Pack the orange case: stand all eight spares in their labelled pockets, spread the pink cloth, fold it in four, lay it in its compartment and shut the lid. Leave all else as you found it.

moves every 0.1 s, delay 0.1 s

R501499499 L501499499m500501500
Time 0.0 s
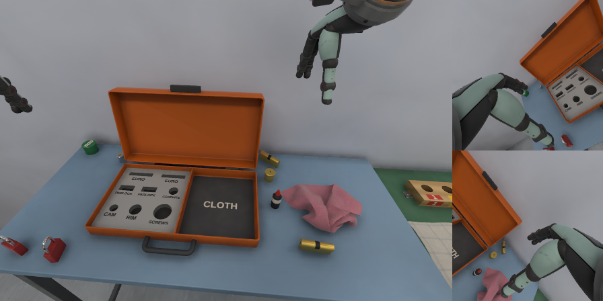C539 R537532332500600500493500600081t513490603i518589604m503590605e605511282 L431537306500600500508500400081t513510603i518411604m503410605e376525245

L496505499500501500500t500494501i500506501m500506500
L488515499501503500500t500489501i500511501m500512500
R500498498 L479526499501505500500t500489501i500512501m500512500
L472535499501507500500t500488500i500511500m500512500
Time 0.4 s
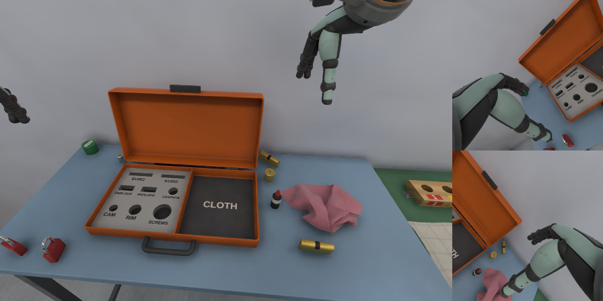C539 R537533332500600500493500600081t513490603i518589604m503590605e605511282 L427542306500600500505500400071t513503605i518419606m503419605e375527241

L470538499501508500500t500489500i500511500m500512500
L470538499502508500500t500488500i500511500m500512500
L471539500502508500500t500498500i500503500m500504500
L471539500501508500500t500487499i500506499m500503499
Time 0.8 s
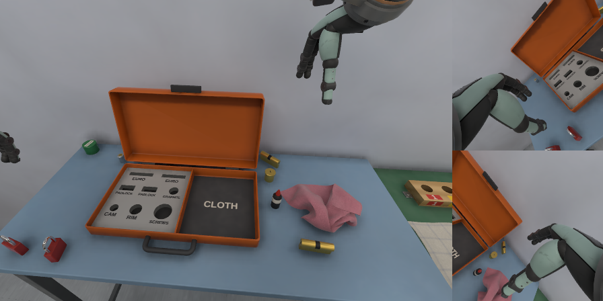C539 R537532332500600500493500600081t513490603i518589604m503590605e605511283 L414560306500600502493502400045t513490605i518432606m504433605e375523220

L471539500501508500500t500499500i500503500m500503500
L470539500502508500500t500496500i500505500m500505500
L470539500502508500500t500492499i500506500m500503500
L470539500501508500500t502475493i500516496m500508498
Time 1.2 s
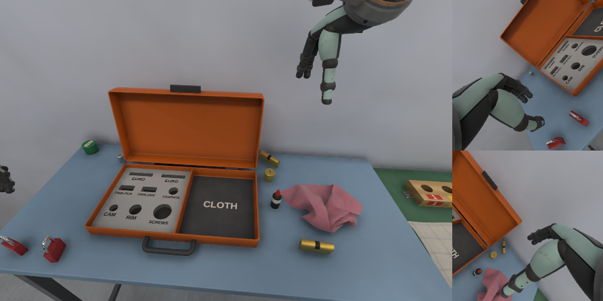C539 R537533332500600500493500600081t513490603i518589604m503590605e605511282 L400578307501600503481503402037t513486605i518437605m504436605e377520212

L471539500501508500500t500495499i500504499m500502499
L472539500502508500500t500507501i500496501m500499501
L478535499501506501500i500491502
L488529499m500498501
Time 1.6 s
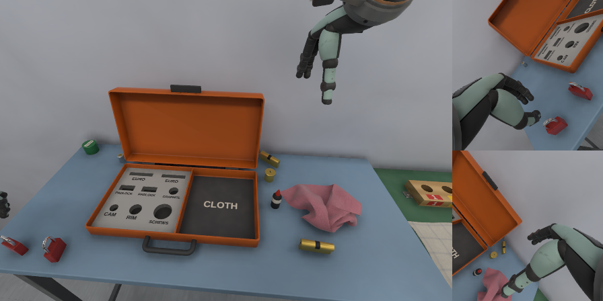C539 R537532332500600500493500600081t513490603i518589604m503590605e605511282 L387596307503600505470505405026t513478604i518441605m504438605e375524216

L496518499500502501500
L499506499
hold
hold
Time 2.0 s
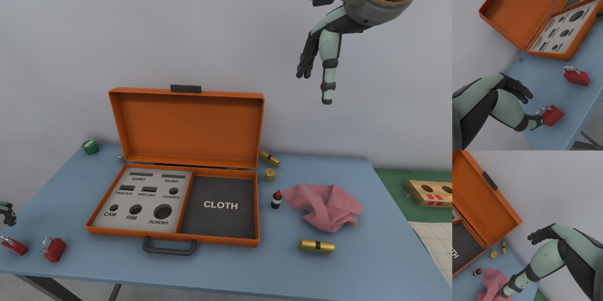C539 R537532332500600500493500600081t513490603i518589604m503590605e605511282 L385603307502600505467505406034t513484604i518438605m504437605e374527219

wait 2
L501498499
L502497498
L502496498
hold
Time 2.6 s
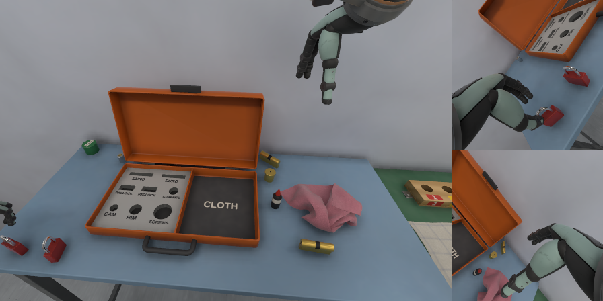C539 R537532332500600500493500600081t513490603i518589604m503590605e605511282 L385603307502600505467505406034t513484604i518438605m504437605e374527218

hold
hold
L501508500501499500500
L501517500
L501520499
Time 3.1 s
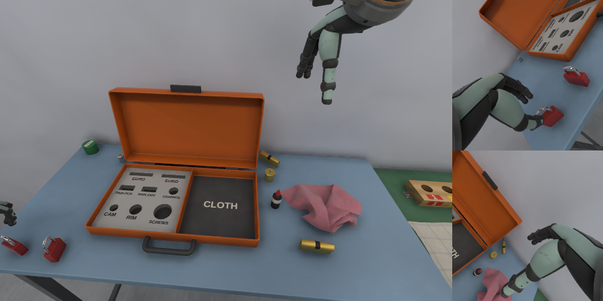C539 R537532332500600500493500600081t513490603i518589604m503590605e605511283 L385604307502600505468505405034t513484604i518438605m504437605e373527219

L500519499
L500517499
L501514499
L501508499
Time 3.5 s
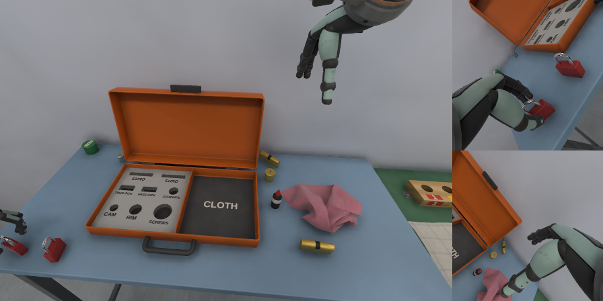C539 R537532332500600500493500600081t513490603i518589604m503590605e605511282 L385613307502600505468506405034t513484604i518438605m504437605e372530222

hold
hold
Lt500497500i500503500m500503500
Lt500495500i500505500m500505500
Lt500495500i500505500m500505500
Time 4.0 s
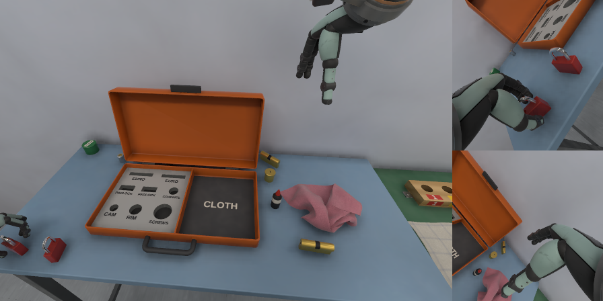C539 R537532332500600500493500600081t513490603i518589604m503590605e605511282 L385616307502600505468506405033t513484604i518438605m504438605e372531223

L501498499t500495500i500505500m500505500
Lt500496500i500505500m500505500
Lt500496500i500505500m500505500
Lt500496500i500505500m500505500
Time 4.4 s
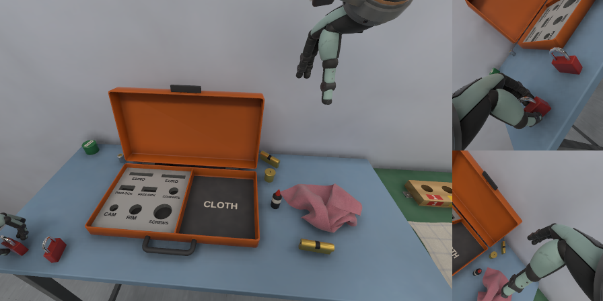C539 R537532332500600500493500600081t513490603i518589604m503590605e605511282 L385616307502600505468506405021t513478604i518444605m504444605e372531223

Lt500501500i500505500m500505500
Li500505500m500505500
Li500502500m500506500
Li500499500m500506500
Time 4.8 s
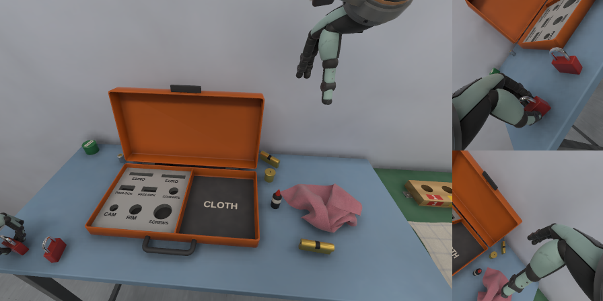C539 R537532332500600500493500600081t513490603i518589604m503590605e605511282 L385616307502600505468506405015t513477605i518450606m504450606e372531223

Lt500497499i500502499m500501499
Lt500491498i500505498m500501498
Lt500486497i499508498m500501498
L501496499i499508497m500503498
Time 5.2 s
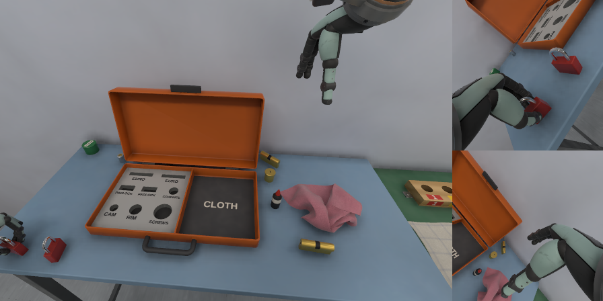C539 R537532332500600500493500600081t513490603i518589604m503590605e605511282 L385616307502600505468506405013t513478604i518451605m503452605e372531223

L501483499t501488497m500504498
L502469500i500509497m500505498
L510459504500499500500
L519456510500498500500
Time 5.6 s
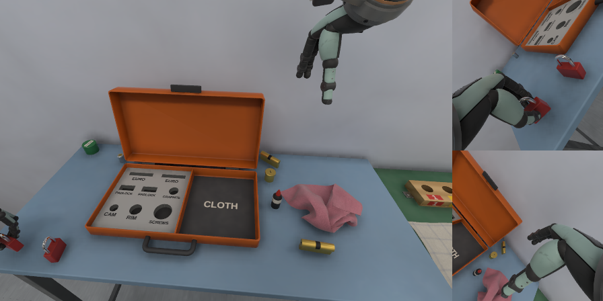C539 R537532332500600500493500600081t513490603i518589604m503590605e605511282 L386610307502600505468506405012t513476604i517452605m503452605e373529221

L531467518500497500500
L540482525500495500500
L544491529500494500500
L545496529501494499500
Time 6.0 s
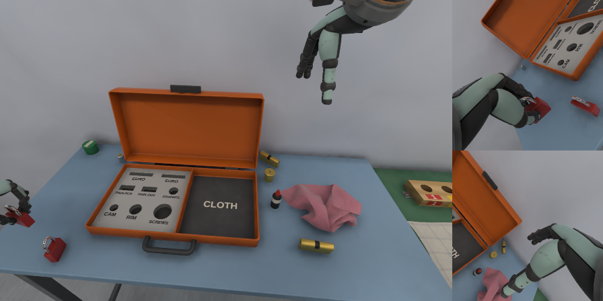C539 R537532332500600500493500600081t513490603i518589604m503590605e605511283 L398596315501600505473505404012t513476604i518452605m503452605e372529224

L546497528501494499500e500523544
L547497527501494500500e505520548
L547497528501495500500e510519551
L546498528500495499500
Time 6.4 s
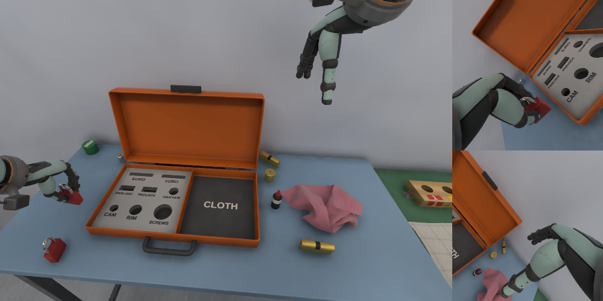C539 R537532332500600500493500600081t513490603i518589604m503590605e605511282 L417596328500600506481505402012t513476604i518452605m503452605e372539242

L546498528500494499500
L545500527500494500500
L541504524501495500500
L535509520501495499500
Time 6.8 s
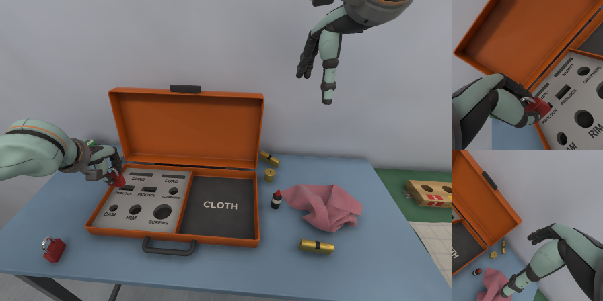C539 R537532332500600500493500600081t513490603i518589604m503590605e605511282 L437596341500600505489505401012t513476604i518452605m503452605e380546264

L524516514
L513521507500499500500
L505523502
L501520500
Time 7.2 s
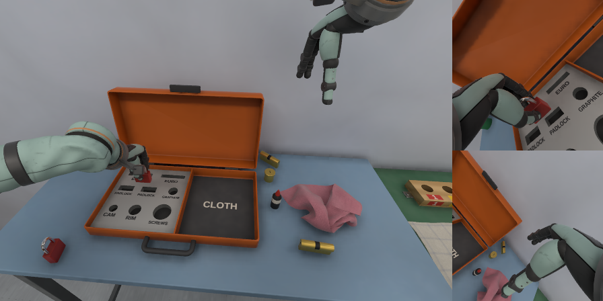C539 R537532332500600500493500600081t513490603i518589604m503590605e605511282 L448603348500600506494506400012t513476604i518452605m503452605e388553275

L500512498
hold
hold
hold
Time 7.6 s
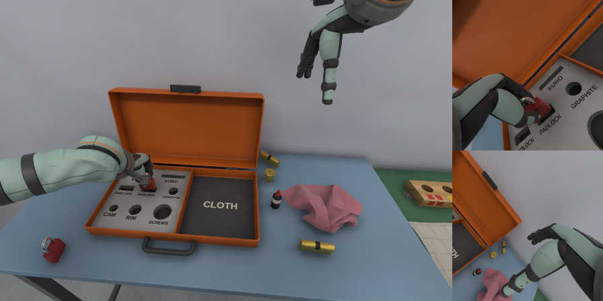C539 R537532332500600500493500600081t513490603i518589604m503590605e605511282 L449609349500600506494506400012t513476604i518452605m503452605e389556276

L500498499
hold
L499498499
hold
hold
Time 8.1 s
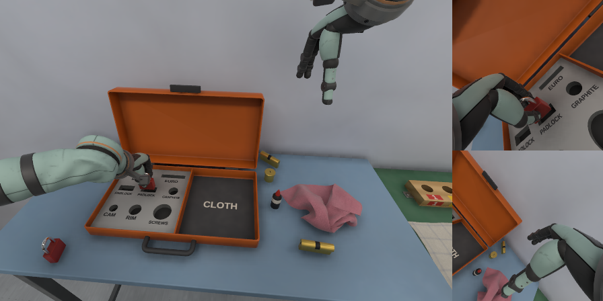C539 R537532332500600500493500600081t513490603i518589604m503590605e605511282 L448609349500600506494506400012t513476604i518452605m503452605e389556276

Lm501503499
hold
hold
L501500499499502498500
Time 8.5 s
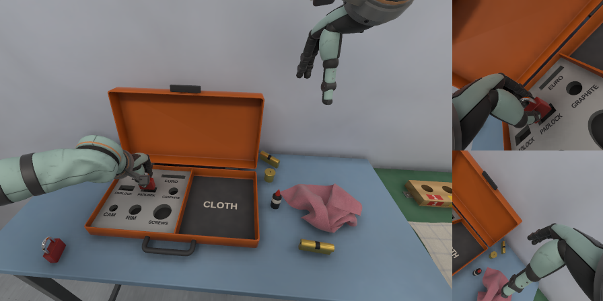C539 R537532332500600500493500600081t513490603i518589604m503590605e605511282 L448609349500600506494506400012t513476604i518452605m504452605e389556276

L501502499499504497500
L500501499500503498500
L500499499500501499500
L500499499
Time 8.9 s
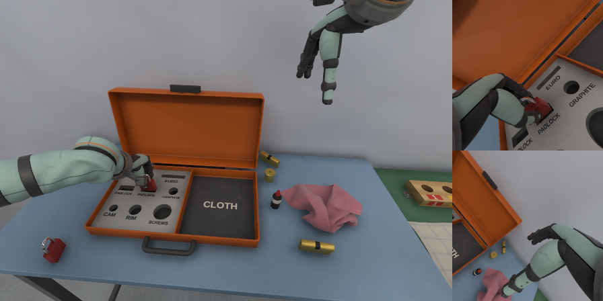C539 R537532332500600500493500600081t513490603i518589604m503590605e605511282 L448610349504600505490505401012t513476604i518452605m504452606e388557275

L500500499
L501501499
L501501499
L500502499
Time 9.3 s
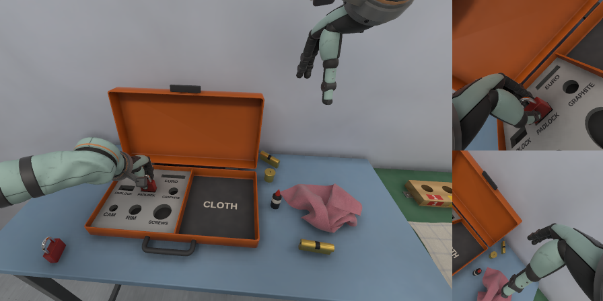C539 R537532332500600500493500600081t513490603i518589604m503590605e605511282 L449611349504600504490505401012t513476604i518452605m504452606e388558275

L500503498
L500505498
L501507499t503488497
hold
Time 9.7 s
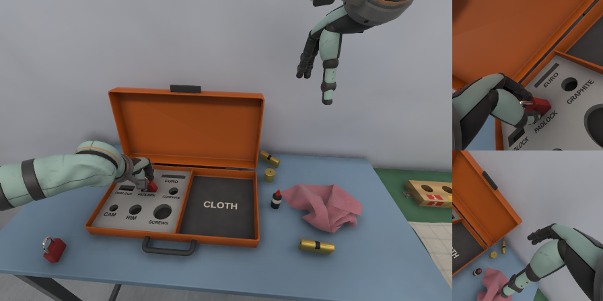C539 R537532332500600500493500600081t513490603i518589604m503590605e605511282 L448613349504600505490505401012t512476604i518452605m504451606e388559275

hold
hold
L502496499500500501500
L502492499501500504500
L503492499501499510500
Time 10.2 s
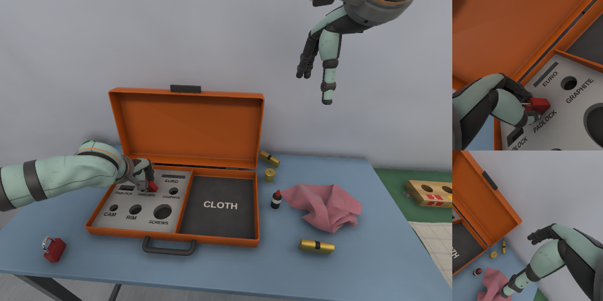C539 R537532332500600500493500600081t513490603i518589604m503590605e605511282 L448613349503600504490505401012t513476604i518452605m504452606e389559275

L504494498501498515500
L504495498502499517500
L504495499502499517500
L504496499501498517500e520494517
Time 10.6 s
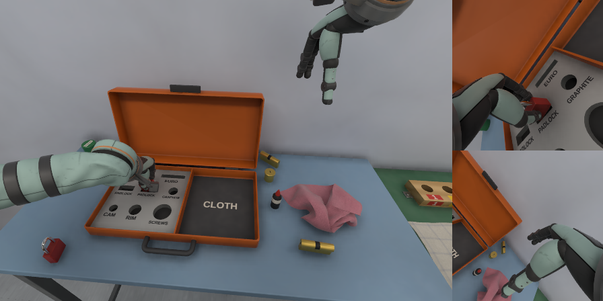C539 R537532332500600500493500600081t513490603i518589604m503590605e605511282 L449611349483598506491505401012t514476604i518452605m504452606e393557280

L503496499501498516500
L502496499501499510500
hold
hold
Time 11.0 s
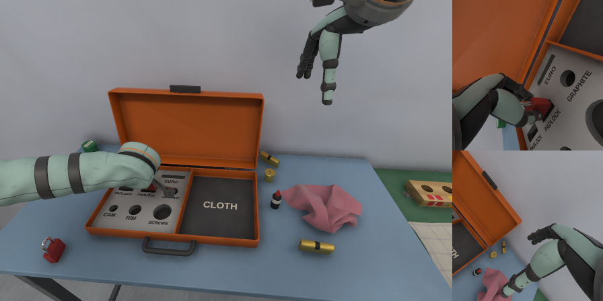C539 R537533332500600500493500600081t513490603i518589604m503590605e605511282 L449610349463593507492504400012t514476604i518452605m504452606e399555286

L498499498498502498500
L497499498497504496500
L498498499498503496500
hold
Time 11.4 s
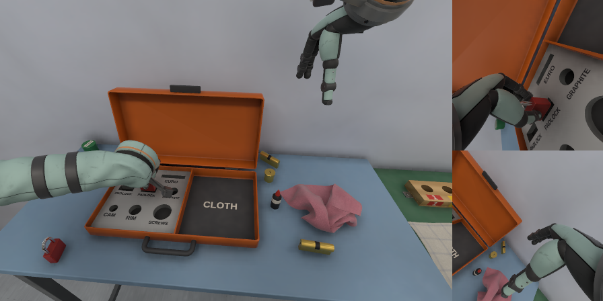C539 R537533332500600500493500600081t513490603i518589604m503590605e605511282 L449610349465594506489502401012t514476604i518452605m504452606e398555285

L500499499
L500501499
L500501499
L500501499
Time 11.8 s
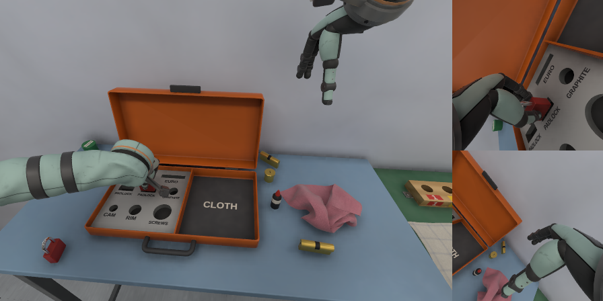C539 R537533332500600500493500600081t513490603i518589604m503590605e605511282 L449611349467594505488502401012t514476604i518452605m504452606e398555284

L500502499
L501503498
L501504498
L500505499
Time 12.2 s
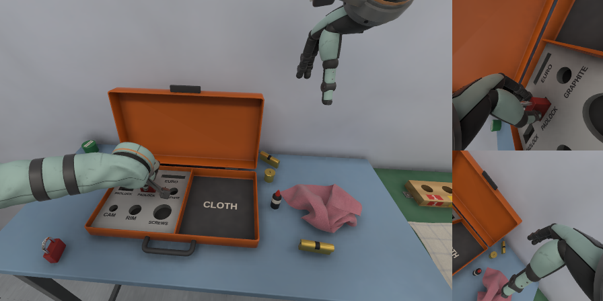C539 R537533332500600500493500600081t513490603i518589604m503590605e605511282 L449613349467594505488502401012t514476604i518452605m504452606e398556284

L500503499
hold
hold
hold
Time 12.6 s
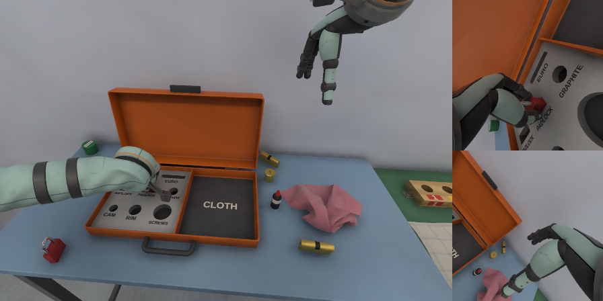C539 R537533332500600500493500600081t513490603i518589604m503590605e605511282 L449615349467594505488502401012t514476604i518452605m504452606e398558284

Lt501494498i499505498m500502499
Lt501500500i500501500m500501500
Lt500501500i500499500m500499500
Lt500501500i500498500m500498500
Lt500502500i500498500m500497500
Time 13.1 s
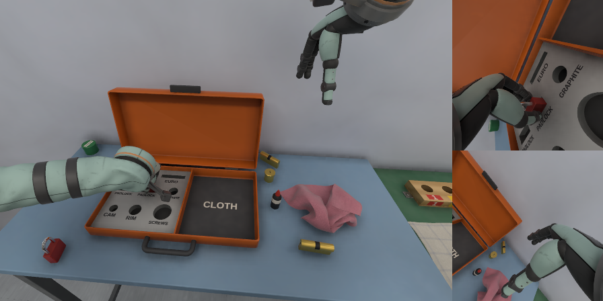C539 R537533332500600500493500600081t513490603i518589604m503590605e605511282 L449615349467594505488502401014t514478605i518451606m504452606e398558284

L500499499t500502500i500497500m500496500
Lt499504500i500492500m500492500
Lt499502500
Lt499500500
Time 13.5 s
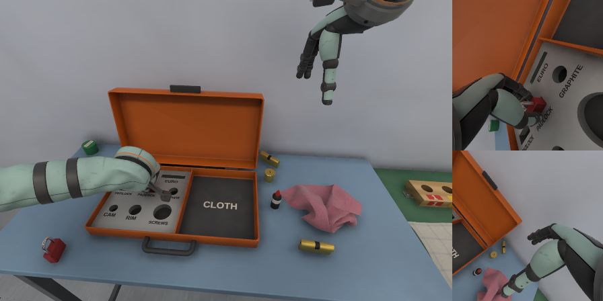C539 R537533332500600500493500600081t513490603i518589604m503590605e605511282 L449615349467594506488502401020t514480605i518448606m504447606e398558284

Lt499498500
L499491498
L497478498500499498500
L491467497500498495500t500504500i500495500m499495500
